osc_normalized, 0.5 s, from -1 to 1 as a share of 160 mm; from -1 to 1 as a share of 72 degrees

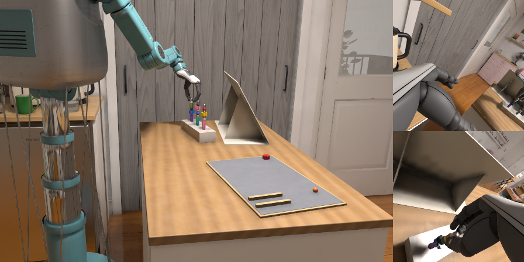R 447 -405 156, 0 0 -100, -25 -97 0, 16, tips 17 31 124, 23 60 125, 6 63 126. L 325 252 299, -8 -92 -37, -99 4 12, 96, tips 15 12 123, 21 -106 124, 4 -106 125. Base. Camera -1132 -957 463, 91 31 -27, 32 -95 2

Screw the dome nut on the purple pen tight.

[-0.012, 0.005, 0.004, 0.000, 0.001, 0.333, 0.60, 0.000, 0.000, 0.000, 0.000, 0.000, 0.000, 0.000, 0.000, 0.000, 0.000, 0.000, 0.000, 0.000, 0.000, 0.000, -1.00, 0.000, 0.000, 0.000, 0.000, 0.000, 0.000, 0.000, 0.000, 0.000, 0.000, 0.000, 0.000]
